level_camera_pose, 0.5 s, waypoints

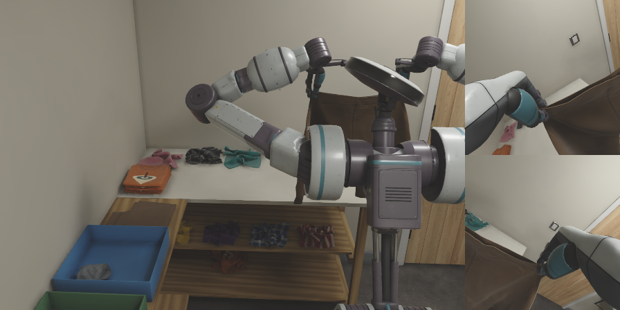R 670 471 1680, 1 97 22, 4 -22 97, 0, tips 21 49 154, 29 68 155, 5 62 154. L 329 479 1695, 1 98 21, -5 21 -98, 0, tips 22 -46 154, 31 -63 155, 4 -58 154. Base. Camera 1815, 0 41 91, 100 0 0
R668618670501597522504478597000t500500500i500500500m500500500 L582620674501598521495521402000t500500500i500500500m500500500 B500500500

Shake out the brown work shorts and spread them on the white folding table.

R652638665501600506504494600000t504537483i500476489m501489494 L567640669500600505495505400000t504465484i497524489m503508495
